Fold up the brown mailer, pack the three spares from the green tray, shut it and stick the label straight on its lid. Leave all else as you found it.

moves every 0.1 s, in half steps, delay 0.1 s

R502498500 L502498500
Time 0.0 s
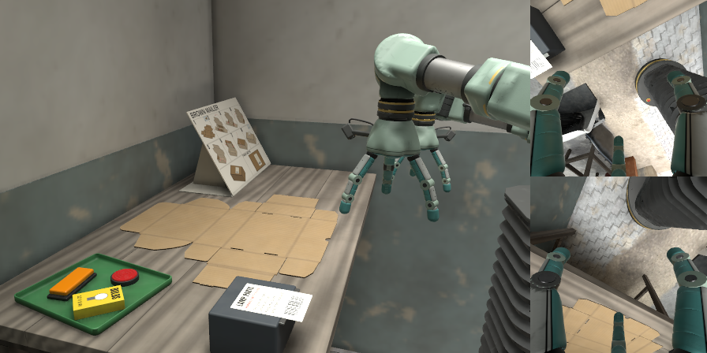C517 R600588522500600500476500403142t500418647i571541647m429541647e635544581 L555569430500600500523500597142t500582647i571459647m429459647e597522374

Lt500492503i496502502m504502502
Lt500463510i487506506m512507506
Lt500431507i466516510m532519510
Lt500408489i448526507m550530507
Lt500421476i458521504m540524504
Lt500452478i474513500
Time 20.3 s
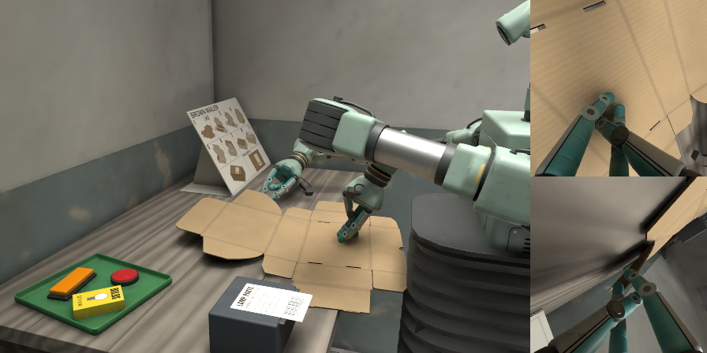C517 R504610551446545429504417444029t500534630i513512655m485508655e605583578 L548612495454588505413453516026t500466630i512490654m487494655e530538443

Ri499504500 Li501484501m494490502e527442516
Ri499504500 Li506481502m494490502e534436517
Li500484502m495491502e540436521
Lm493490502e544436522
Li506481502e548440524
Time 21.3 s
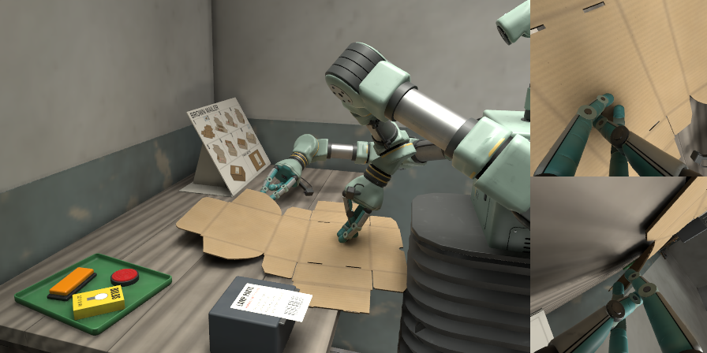C517 R504610551446545429504417444030t500534630i512513655m485508655e605583578 L548611495453588505413453516028t500466630i511489654m486493655e543515448

Li502483502m495491502
Ri498503500
R501482494502498504500 Lm495490502
R503456486505494512500 Li503484501m494490502
R506434481512484519500i499504501 Li506482501
R514430481518472525500 Lm493490502
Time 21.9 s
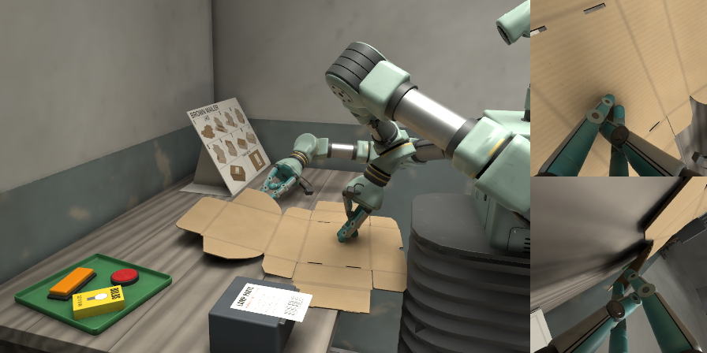C517 R504608551446545429506418443029t500533630i512512655m485508655e605582578 L548611495453588505413453516027t500466630i509490655m485493655e543515448

R525440484524462526500i500504501 Li508481501
R531450489528454526500i501505501 Li507482502m493489502
R535460491528450526500i502499500
R535462489528448524500i503498500 Li508482502
R535466483526446522500i502498500 Li509481502
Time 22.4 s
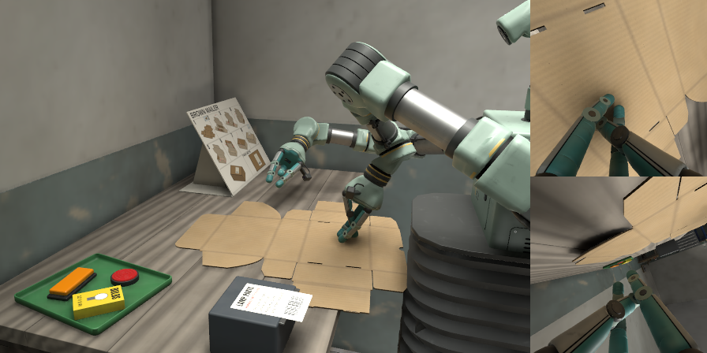C517 R509596548456548424535432436031t500533630i512516656m485508655e604575580 L548611495453588505413453515027t500466630i509489654m485492655e543515448

R536468479526444522500i500498500
R540470475528442520500 Lm492489502
R546474468530442518500 Li509482502
R549480462529446514500 Li512480502
R552490453529448510500 Li513479502
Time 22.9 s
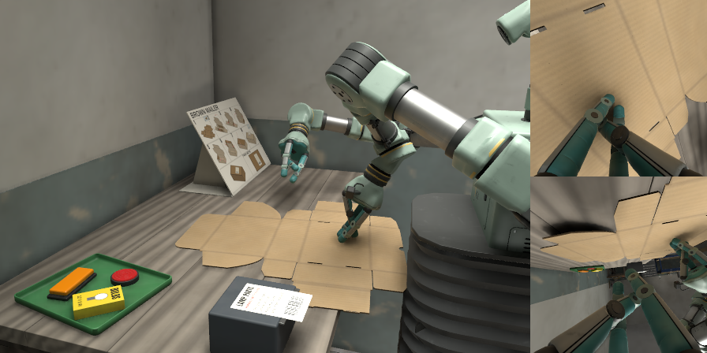C517 R518590544479558421568451446030t500533630i513513656m485508655e599567579 L547611495453588505413453515027t500466630i509489655m485492655e543515448

R550506446527454508500 Li514479502
R543522436525460506500
R530536429519468506500 Li515479502
R512544423512476505500 Li514479502m492490502
R498550422511482507500
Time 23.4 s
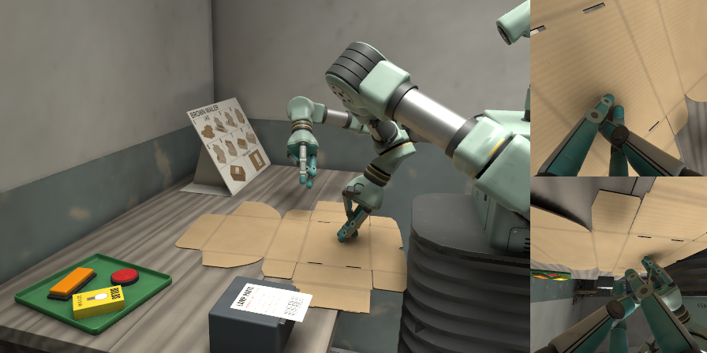C517 R528592533499571430586465463030t500533630i513513656m485508655e597563579 L547611495453588505413453515028t500466630i509489655m485492655e543515448

R489552421513486507500 Li515479501m492491502
R489548421521488508500
R491538418529488510500 Li516479501
R495518416537486507500 Lm492492502
R501494412546486500500 Li517478501
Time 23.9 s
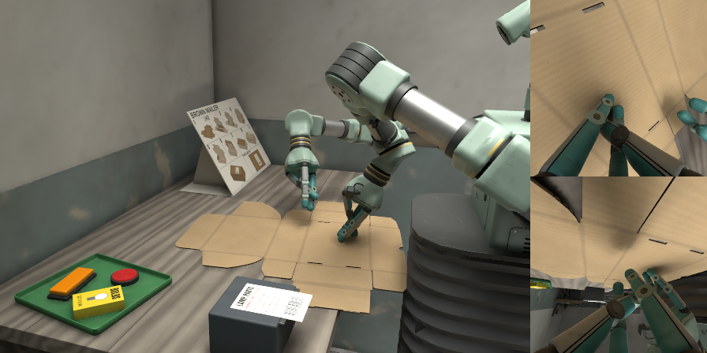C517 R527603517503579439591473469030t500533630i513512656m485508655e591567575 L547611495453588505413453516027t500466630i510489655m486491655e543515448

R506476409552484496500 Li517478501m492493502
R510466409556484493500 Li518478501
R521478420552488496500 Li518478500m493494502
R535498441542492500500 Li519478500
R541516464531498505500 Lm493494502
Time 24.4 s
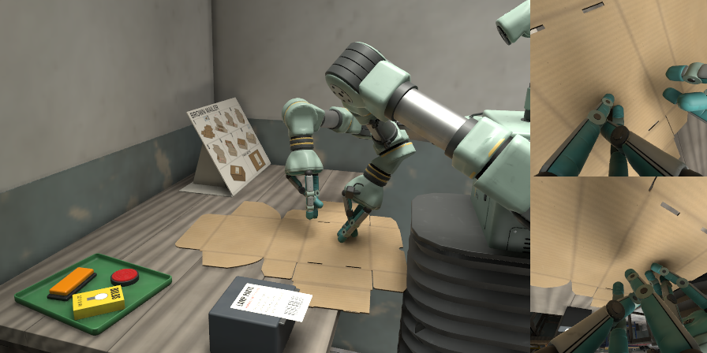C517 R528600500509595470594482472030t500533630i513512656m485508655e575555563 L547611495453588505413453516028t500466630i510489655m486491655e543515448

R539524483519498506500 Li520477501
R527522490510500505500 Li515480502
R519522490506500501500 Li514480503
R515520491506500501500 Lm490494503
R515522491 Li513481504
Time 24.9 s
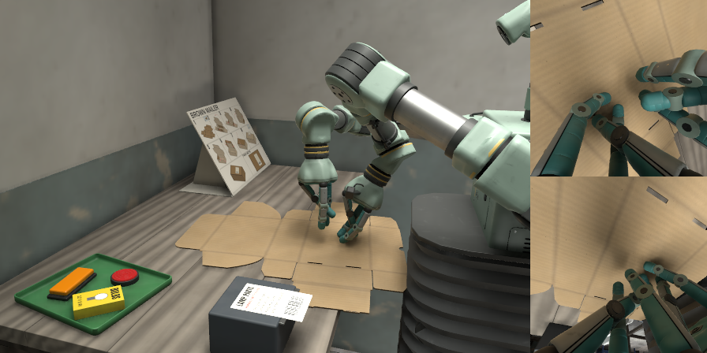C517 R535605496506599484595490471030t500533630i513512656m485508655e573553561 L548611495454588506413453516030t500466630i515487653m488492655e543515448

R511518493504500502500 Li513481504
Lm487492502
Li515480503m489493502
Li518479503
Li517479503m492493502
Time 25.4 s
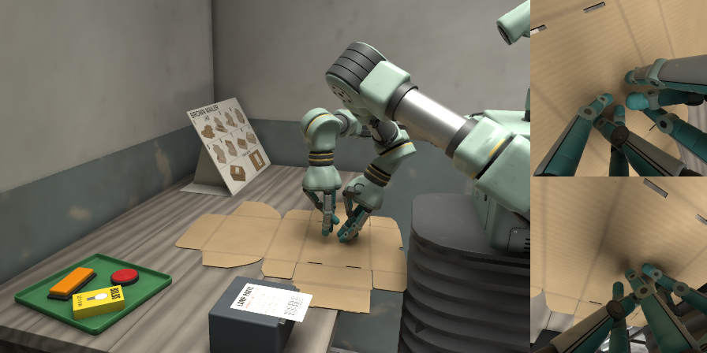C517 R537608495505599487595491470030t500533630i513512656m485508655e573555560 L548611495454588505413453516029t500466630i512488654m485493656e543515448

Li517479503m491492502
Li516480503m490492502
Li515480502
R500500500 Li516480502
Lm490492502
R498500500 Li517480502m490491502
hold
Lm491492502
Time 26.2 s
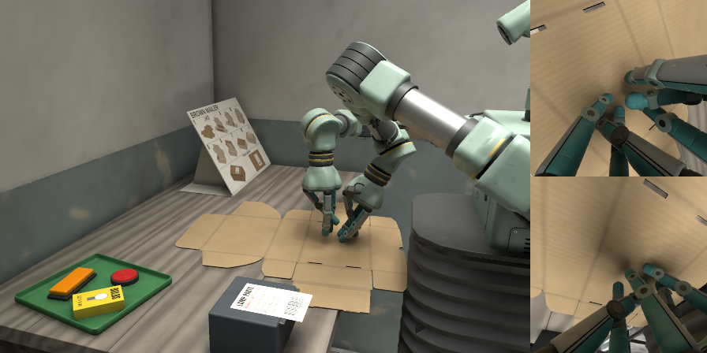C517 R536608495505599487595491470030t500533630i513512656m485508655e573555560 L548611495454588505413453516030t500466630i511488655m484492656e543515448

Li516481502m490491502
Li515481502
R500496500 Lm491492501
R492486503498500498500 Li514482503m490491502
R484472505494500499500 Lm492492501
R471460508490500495500 Lm494493501
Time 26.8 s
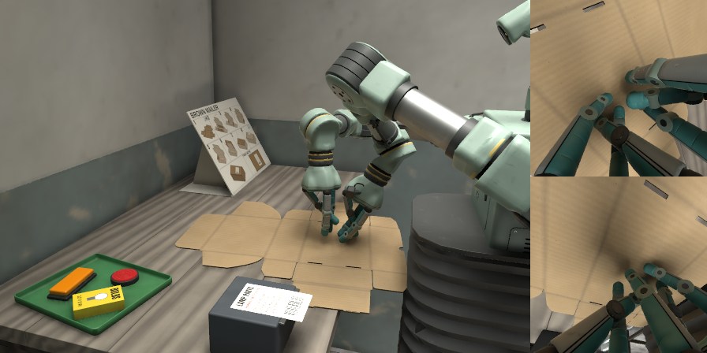C517 R536608495505599487595491470030t500533630i513512656m485508655e573555560 L548611495454588505413453516031t500466630i512488655m483492656e543515448

R461458515486500495500 Li518480502
R456468528475502494500 Lm495493501
R457482544465504495500
R469502561456508500500 Lm498495501
R480516574450512504500 Lm499496501
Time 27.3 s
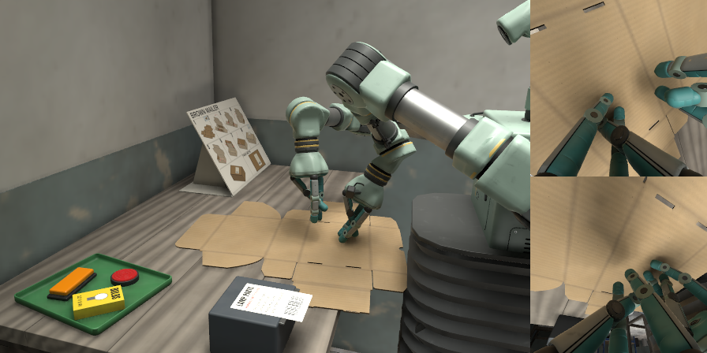C517 R529601499509596474594484471030t500533630i513512656m485508655e574554562 L548611495454588505413454516031t500466630i511488655m482491655e543515448

R489528579451516508500 Li519480502m500496501
R493526581451516508500 Lm496494501
R496506577458514501500 Li519479502m497494501
R504480572465512495500
R508460568473510490500
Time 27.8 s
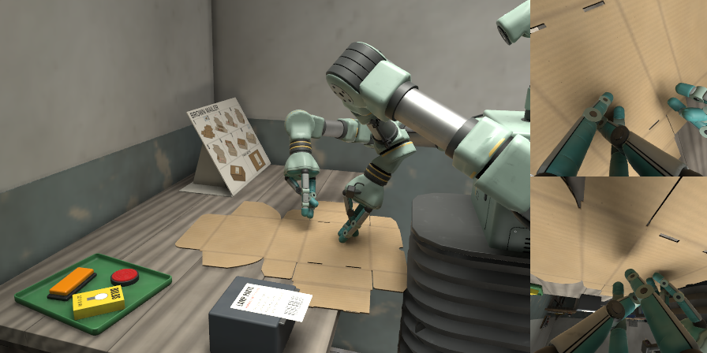C517 R526605514502582443592477469030t500533630i513512656m485508655e589566573 L548611495454589505413454516030t500466630i512489655m483491655e543515448

R511452565481510490500 Li519478502
R511448565487510491500
R509448565491512493500
R500452566490516495500
R485458565488524495500 Lm498495502
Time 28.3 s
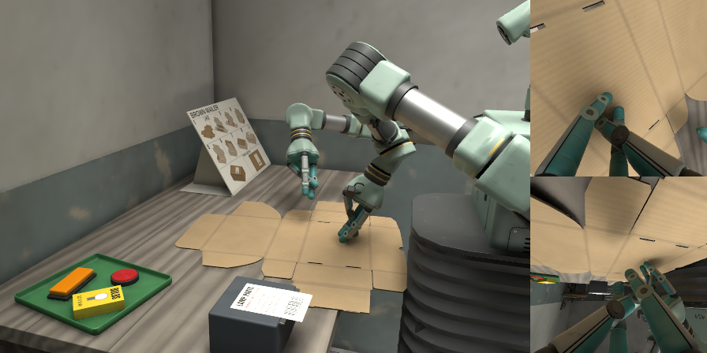C517 R528596528502573432588467467030t500533630i513512656m485508655e595564578 L548611495454588505413454516031t500466630i513488655m483491655e543515448

R471468561483532493500
R460478555479538492500 Li518478502
R452492550475544490500 Li518478502m497495501
R447506543471550490500 Lm496495501
R449518534471556486500 Li516479502
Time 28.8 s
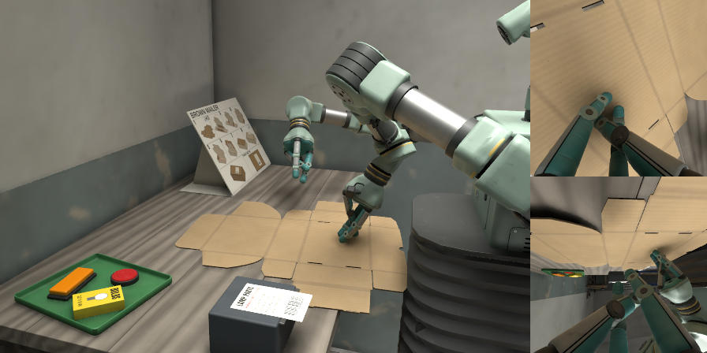C517 R522589541489564424577458453030t500533630i513512656m485508655e597563579 L548611495454588505413453516031t500466630i513488655m484491656e543515448

R454524526472558482500
R462528523474558478500
R466532521476556476500 Lm497496501
R468538527479550466500 Li517478502
R472544530483542459500
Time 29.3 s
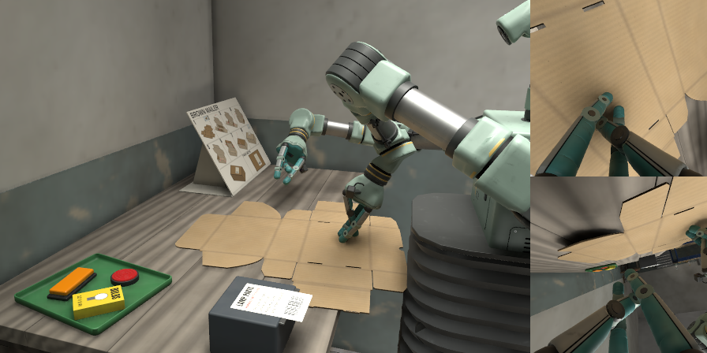C517 R512594547465552422549439438030t500533630i513512656m485508655e601571579 L548611495454588505413454516030t500466630i513488655m484491656e543515448

R480532524487526467500 Lm496495501
R491520513494514480500 Li518477501m497496501
Li519477501
hold
Li520476501m499497500
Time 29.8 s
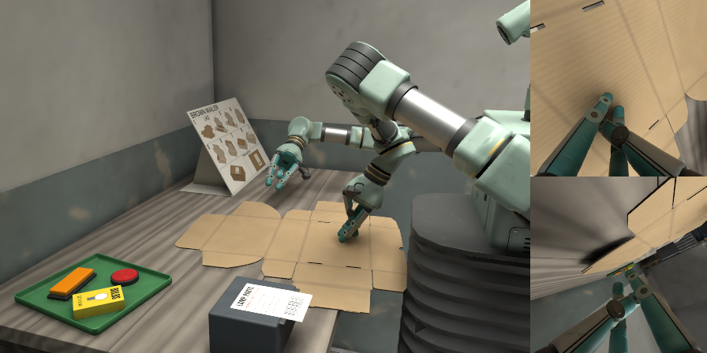C517 R508600552461553425523426436030t500533630i513512656m485508655e599573578 L548611495454589505413454516030t500466630i512488656m484491656e543515448

Lm500498500
R512498499512504497500 L499516492m499497500
R534502501533514489500 L497510492i519476501m496496501
R558504503555524483500 L499506492i520476501
R573506504569530482500 Li520476501m497497500
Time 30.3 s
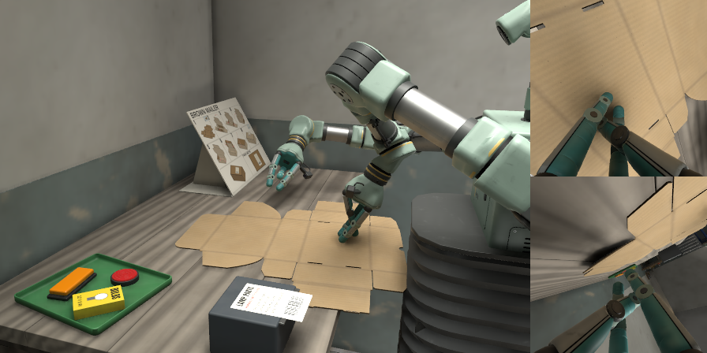C517 R510601552460558429520430432030t500533630i513512656m485508655e602572580 L548611495454589505413454516031t500466630i512488656m484491656e543515448

R577506504573534484500 Li521477501m497499500
R577508504573534486500 Li520478501m498500500
R575508504571536488500 Li519479501m501502500
R575510504571536490500 Li519480501m503503500
R562516503562532493500 Li518481501
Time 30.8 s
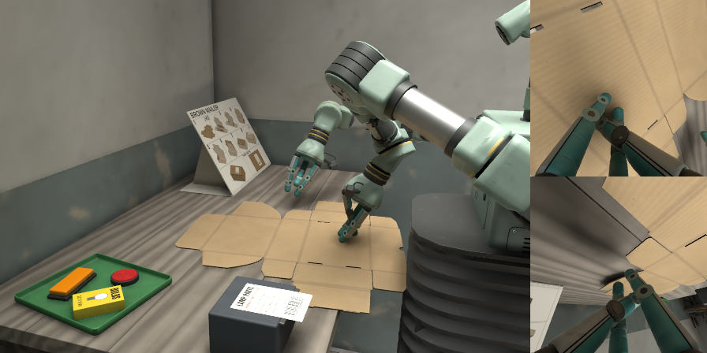C517 R525604555457587475495470405030t500533630i513512656m485508655e617562586 L547611495453588505413453516034t500466630i513486656m482489656e543515447

R544526502544524496500 Lm502502499
R524534500524514500500
R514536499 Li520481502
R514528497 Li521481502
R522516494500502500500
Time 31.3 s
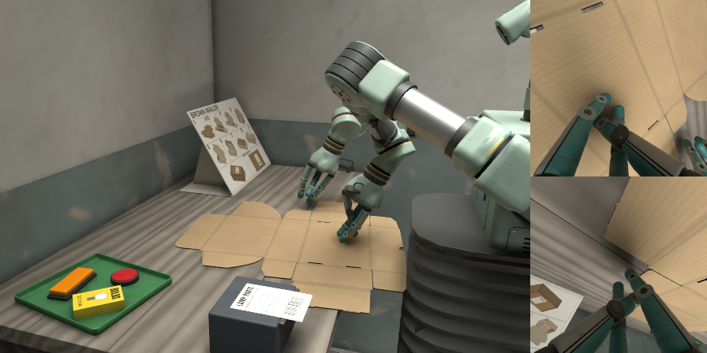C517 R533609557458590509479500402030t500533630i513512656m485508655e618560587 L547611495454588505413453516031t500466630i513486655m485492655e543515447

R528506496500504500500
R532500497500510500500
R534498499500514500500i502501500 Li520482502
R534498501500516500500i502501500
R530498501500512498500i503500500 Li520482502
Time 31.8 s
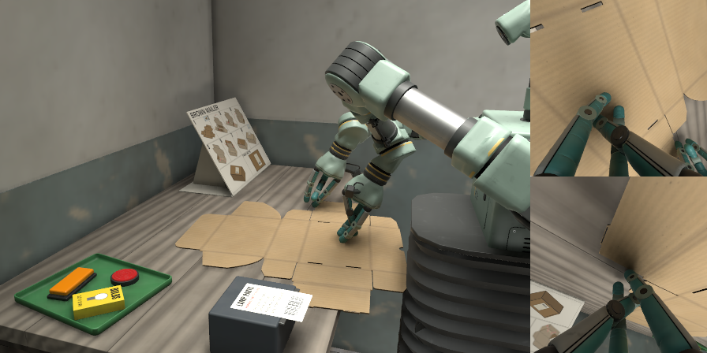C517 R538612556458590510475500403028t500533630i510512655m485508655e622561587 L548611495454588505413453516032t500466630i515485655m485492655e543515447

R520498500500508498500 Li517484501
Ri505500501
Ri504499501 Li515485501
Ri506500502 Li514485501
Li513487501
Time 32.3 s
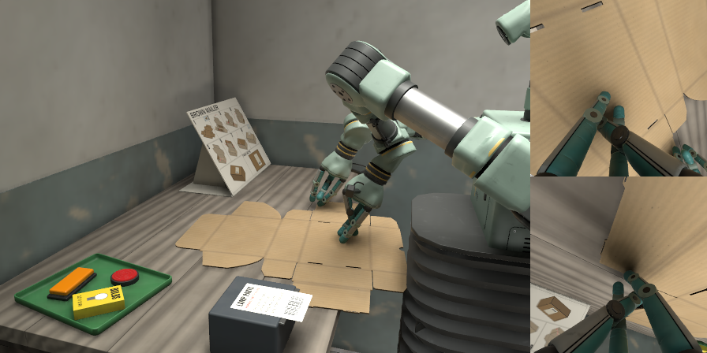C517 R542612557460591513469499405028t500533630i510512654m485508655e624561588 L548611495454588505413453516032t500466630i515486656m485492655e543515447

R500498498
R496490498502498500500i506500501 L502502498i515486501
R490484497500496500500 L504496500i514486501
R474484496500490500500i506501501 L506496501
R461490495500486500500i501501500 Li514486501
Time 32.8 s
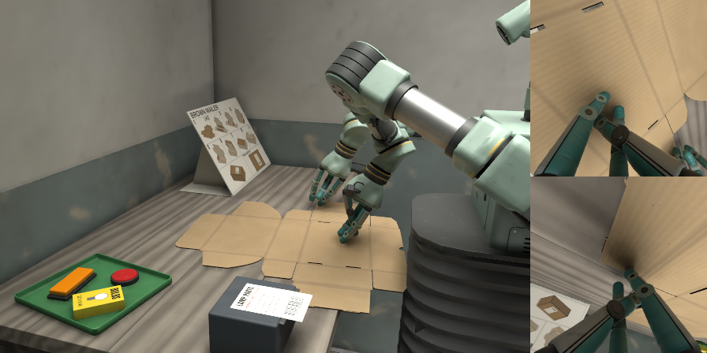C517 R542611557460591513470500405030t500533630i514511656m485508655e624560588 L548610495454589505413454516034t500466630i517484656m485492655e543514447

R457498494500486500500i498501500 Li510489501
R463506495502488500500 L504500496i507491501
R480510496500492500500 Li505492501
R498512496
R514510497500500502500 Li504493500
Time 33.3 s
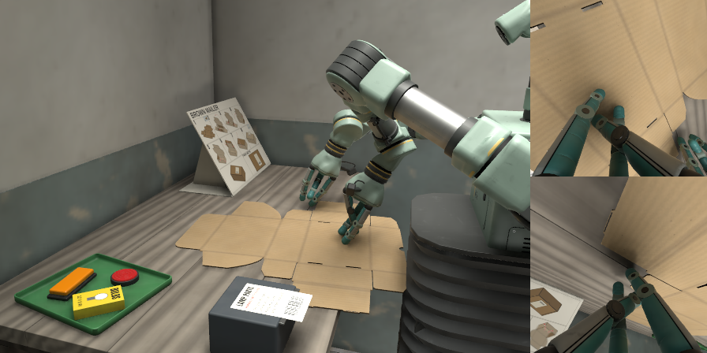C517 R534611556459591509478500402030t500533630i514513656m485508655e618561587 L548610496454588505413454516038t500466630i523481657m485492655e543514448

R526504496500504502500 Li501495500
R530502498500508500500 Li500496500
R532500499500512500500 Li497498500
R532498501500512500500 Li495499499
R530498501502514500500i504499500 Li495500499
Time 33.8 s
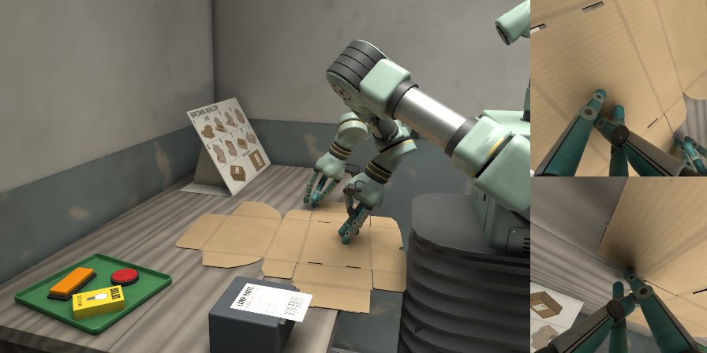C517 R538612556459590510475500403028t500533630i510512655m485508655e622562587 L548610496454589505413454516037t500466630i522481657m485492655e543514448

R524498500 Li494501499
Li497500500
Ri507500501 Li497501499
Ri506500501 Li496503499
hold
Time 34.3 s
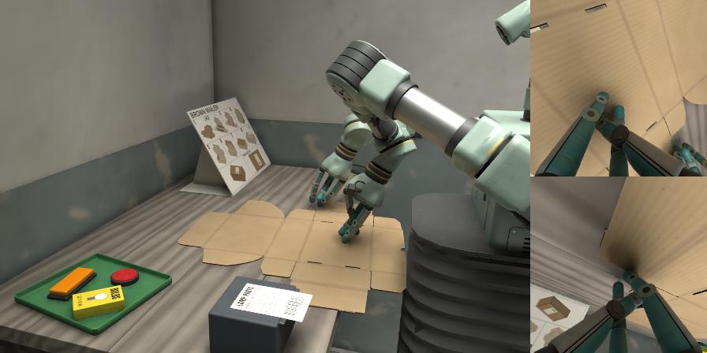C517 R542612557459590513469500405027t500533630i509511654m485508655e624561588 L548610495454589505413454516033t500466630i515483656m485492655e543514448

Li498503499
R498488500i506500502 L500488496i499503500
R494468502 L494470495i500502500
R477460510488498501500 L501462492503496494500
R452464520468494507500i503501501 L521468486510486479500
R430480528447490510500i499501500 L545482480515476465500
